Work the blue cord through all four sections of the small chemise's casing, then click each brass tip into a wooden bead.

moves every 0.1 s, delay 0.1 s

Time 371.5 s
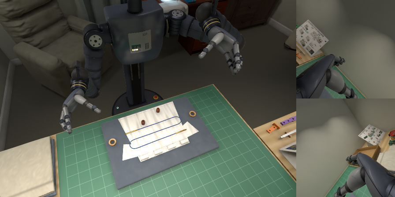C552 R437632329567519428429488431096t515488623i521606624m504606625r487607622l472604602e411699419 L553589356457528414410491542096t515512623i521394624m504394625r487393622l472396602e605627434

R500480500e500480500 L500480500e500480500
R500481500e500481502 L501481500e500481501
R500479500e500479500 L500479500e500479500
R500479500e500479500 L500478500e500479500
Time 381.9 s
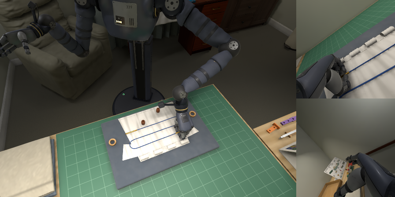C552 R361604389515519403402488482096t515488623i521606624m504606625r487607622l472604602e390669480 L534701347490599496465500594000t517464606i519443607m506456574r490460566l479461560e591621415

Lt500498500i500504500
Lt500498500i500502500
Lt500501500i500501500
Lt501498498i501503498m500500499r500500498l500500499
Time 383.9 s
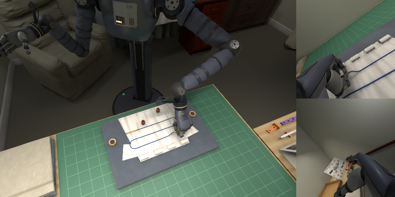C552 R361604389515519403402488483096t515488623i521606624m504606625r487607622l472604602e390669480 L530693345490599497465500594000t518463606i519447608m506455563r490458556l478458551e591620414

L472495482m500501502e479511479
L467496479
L463497476
L460498475500500499500
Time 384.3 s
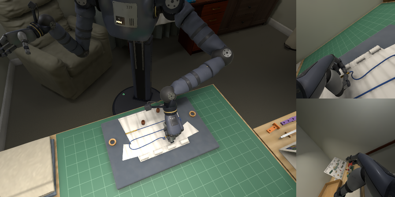C552 R361604389515519403402488483096t515488623i521606624m504606625r487607622l472604602e390669479 L517691336491600497465500594000t518463606i519447608m506456565r489457557l478459552e581625406

L459499475500499499500
L460499475
L460500475t500496498r500501500
L460501475t500495498i501505497
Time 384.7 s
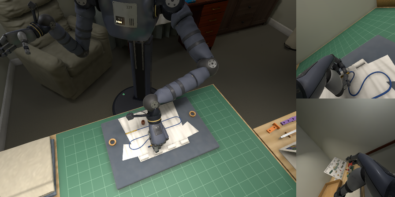C552 R361604389515519403402488483096t515488623i521606624m504606625r487607622l472604602e390669479 L499691325492600497464500593000t518463606i519447608m506456565r489457557l478459552e564632396

L461502475500499499500i501506496m500500499r500500499l500499499e455501481
L462504476t501494497m500499498e454499484
L466506479t501493496i501507495e457500489
L472509483t501492496i502508495r500499499e462500493
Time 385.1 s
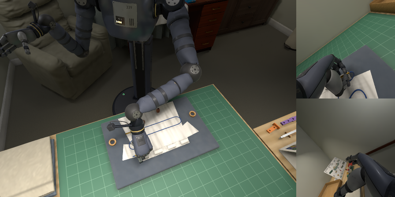C552 R361604389515519403402488483096t515488623i521606624m504606625r487607622l472604602e390669479 L482693315493600498463499593000t518463606i519447608m506455564r490458557l478458552e544633388

L479512487
L485514491
L490512494
L494508496
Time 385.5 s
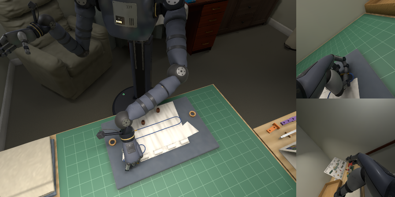C552 R361604389515519403402488483096t515488623i521606624m504606625r487607622l472604602e390669480 L473698310493600498463500593000t517462606i525449607m506455563r490457556l478458551e529633386

L497504498
hold
hold
L500500500500496499500t503492496i496507495
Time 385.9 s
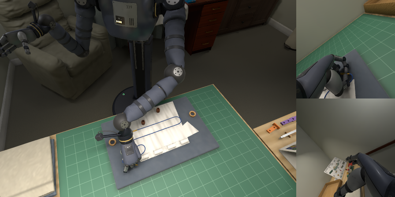C552 R361604389515519403402488482096t515488623i521606624m504606625r487607622l472604602e390669480 L472699309493600497463500593000t517462606i525449607m506455563r490457556l478458551e526634386

L500500500501491498500
L500499501501488498500t503493497i496506496
L500498501500486498500t503494498i498505497m500501501r500501500
L501499501500485497500
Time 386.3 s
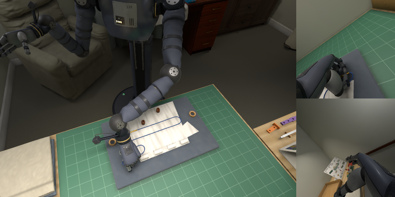C552 R361605389515519403402488483096t515488623i521606624m504606625r487607622l472604602e390669480 L472699309496600497450500587000t517462606i519448608m506455563r490457556l478458551e521633386

L500500501501485497500t503493497m500501502r500501501l501501501
L500501500501485497500
L500501500501486497500
L500501501501488497500
